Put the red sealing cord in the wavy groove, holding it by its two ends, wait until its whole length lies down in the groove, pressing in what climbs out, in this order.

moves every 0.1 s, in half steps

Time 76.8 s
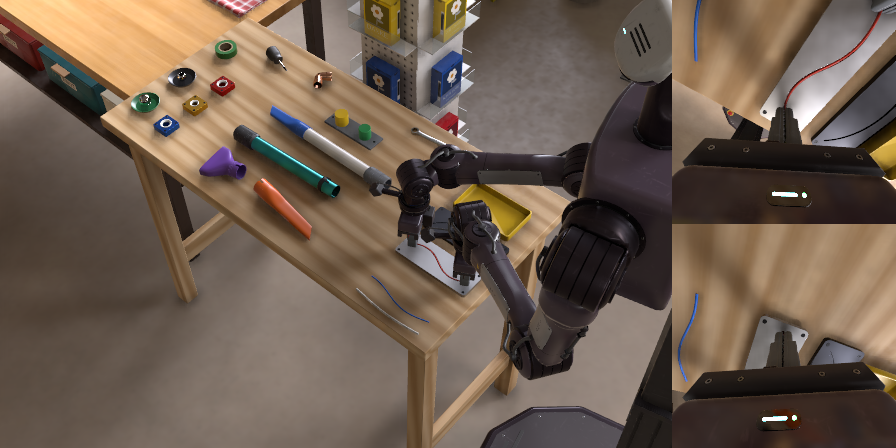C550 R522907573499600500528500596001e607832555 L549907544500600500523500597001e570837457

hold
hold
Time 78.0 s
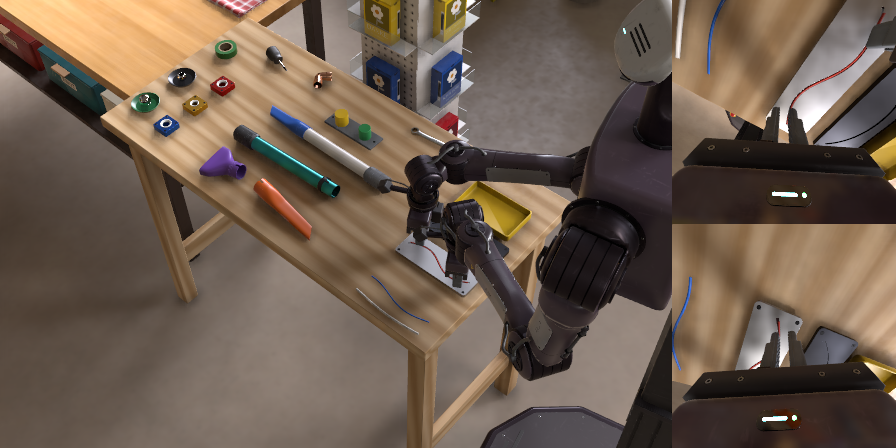C550 R527905573499600500525500597012e612834554 L544905543500600500524500597012e570837457

R511508498 L493508497500502500500
R505512497 L498512497
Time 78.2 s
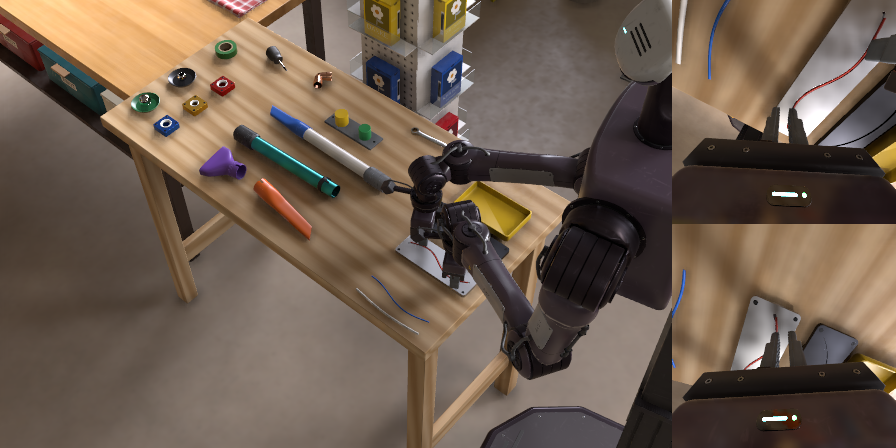C550 R528906573499600500525500597012e613834555 L543906543500600500525500597012e569837457

hold
R502500499
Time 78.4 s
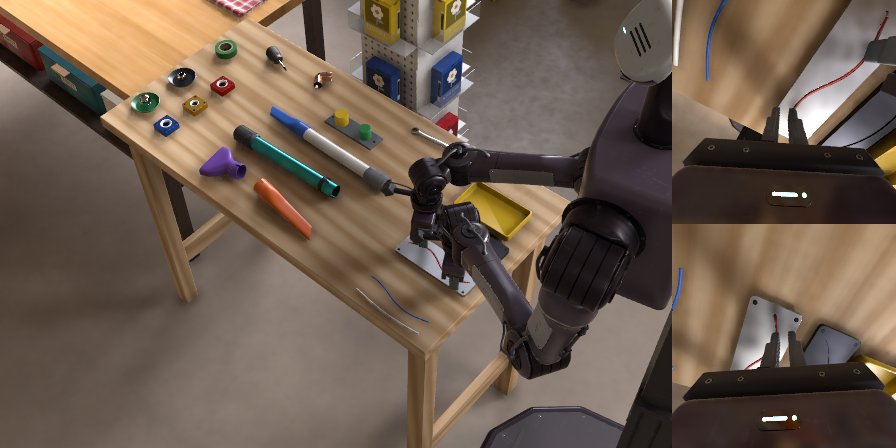C550 R528907573499600500525500597012e613834555 L543907543500600500525500597012e569837457

R502494499 L501494497
R497488499 L503490498
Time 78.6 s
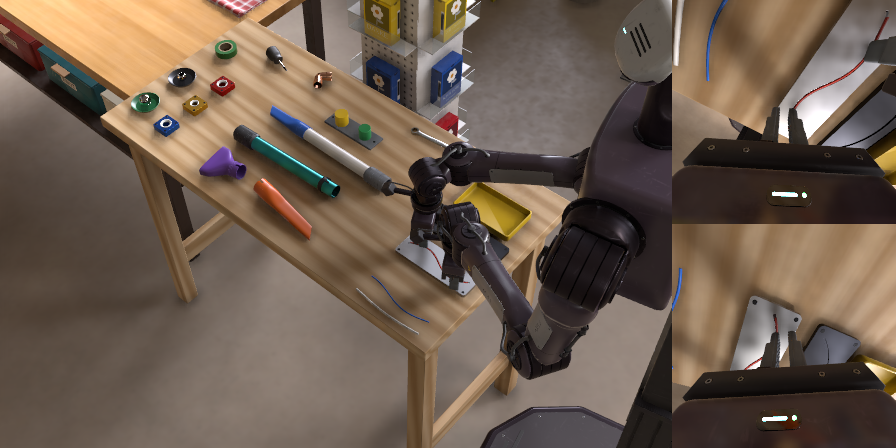C550 R528906573499600500525500597012e613834555 L543906543500600500525500597012e569837457

R482488505 L517490494
R469494508 L531496490
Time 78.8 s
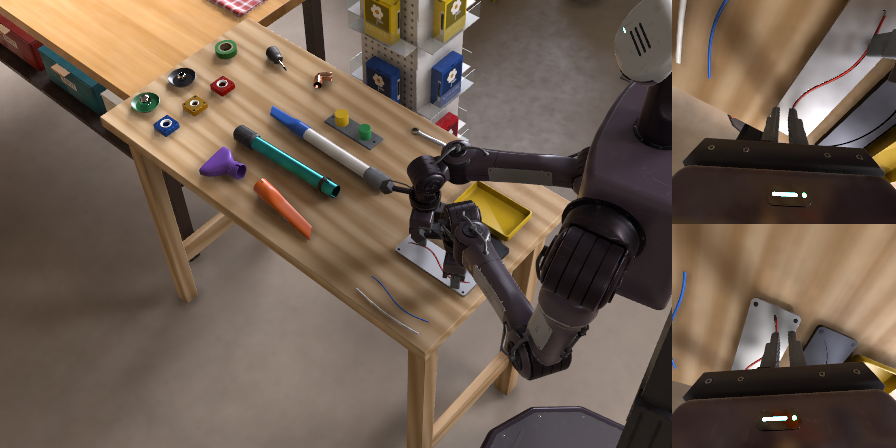C550 R527905574499600500525500597012e611834555 L544905542500600500525500597012e570837456

R477504505 L522504491
R493510500 L507510496
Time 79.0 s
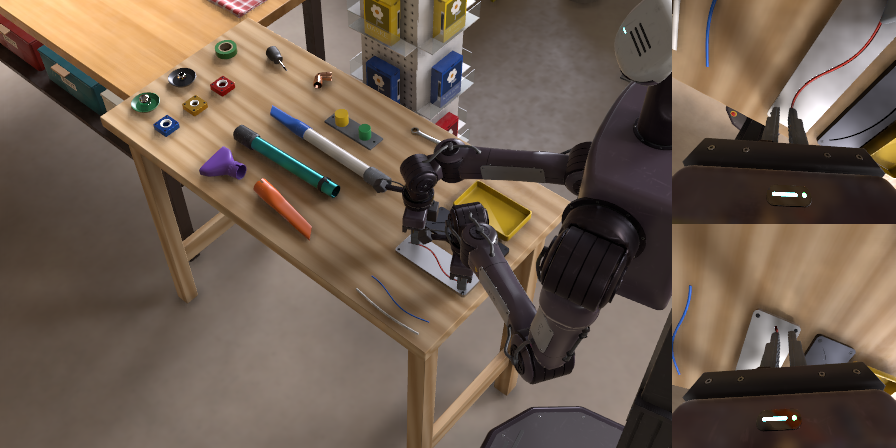C550 R524906575499600500525500597012e608832556 L547906542500600500525500597012e571837455

R500508500 L503508498
R502500499
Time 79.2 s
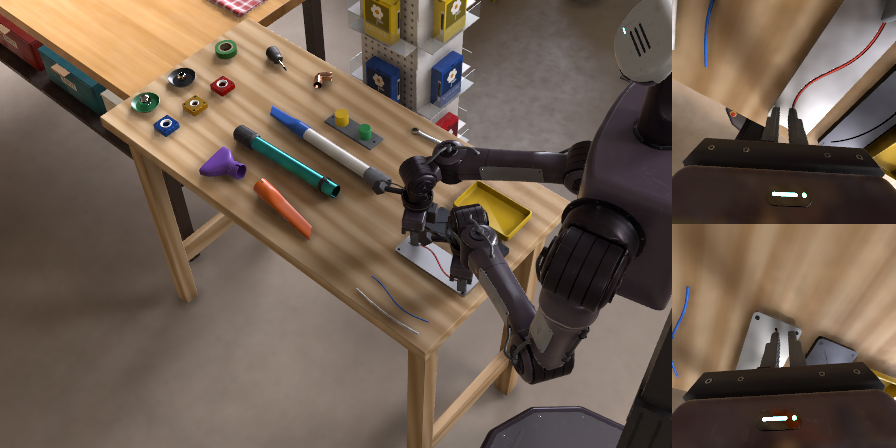C550 R524907574500600500525500597012e608832557 L547907541500600500525500597012e571837455

R502494499 L502494499
R500488500 L502490499
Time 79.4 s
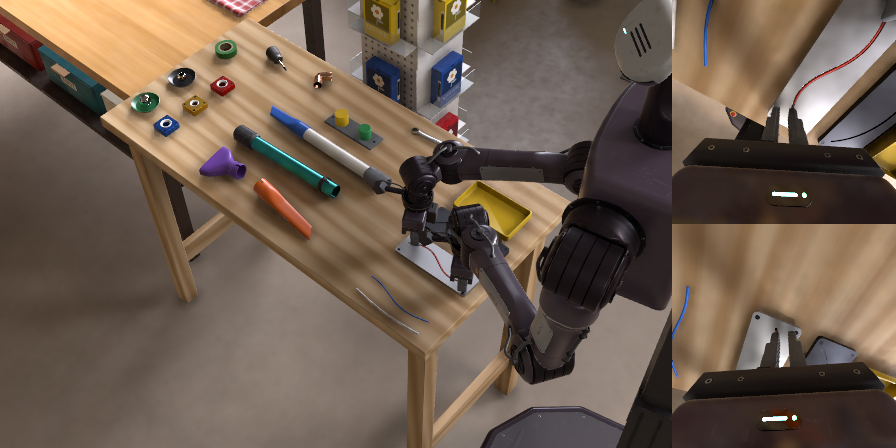C550 R524906575499600500525500597012e608832557 L547906541500600500525500597012e571837455

R502488499 L502490499
hold
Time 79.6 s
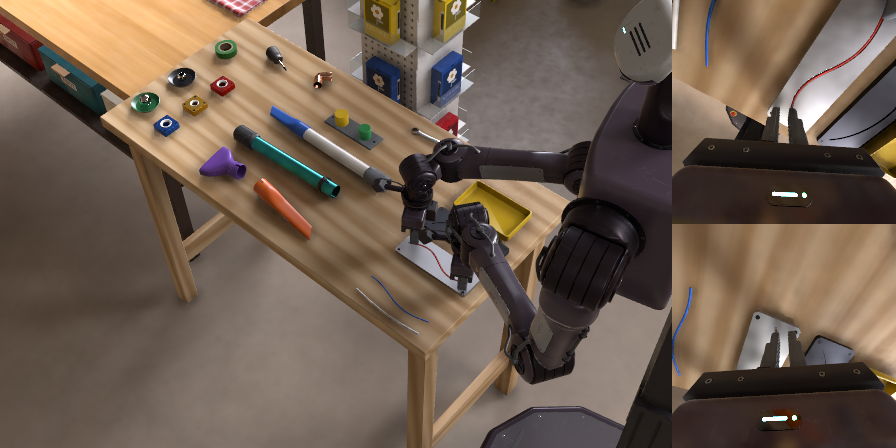C550 R524905575499600500525500597012e608832556 L547905542500600500525500597012e571837455

L501498497
hold
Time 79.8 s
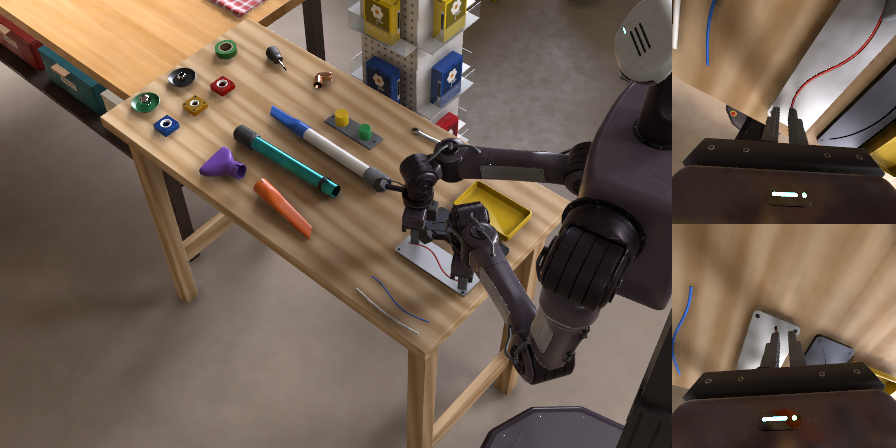C550 R524905575499600500525500597012e608833556 L547905542500600500525500597012e571837455

R499494498502500499540 L499494498500500500540
R499470498502500499540 L501470497500500500540
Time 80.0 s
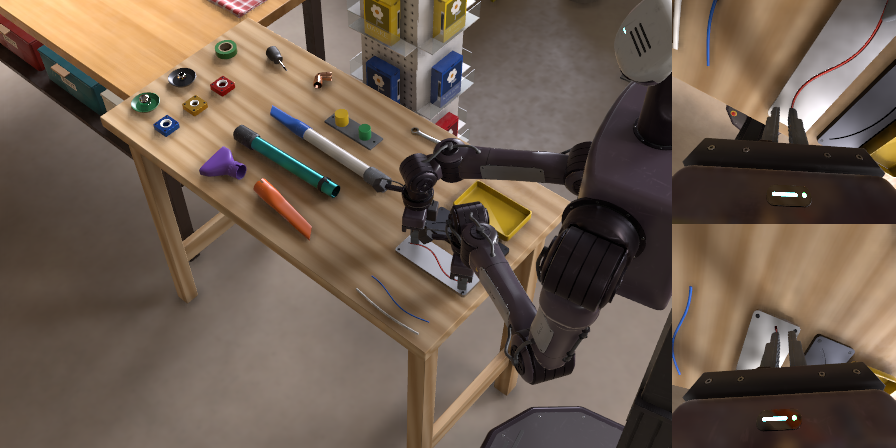C550 R524905575500600500525500597012e608832556 L547905542500600500525500597012e571837455

R501442497500500500540 L502442499500500500540
R502424496500500500540 L502426499501500502540
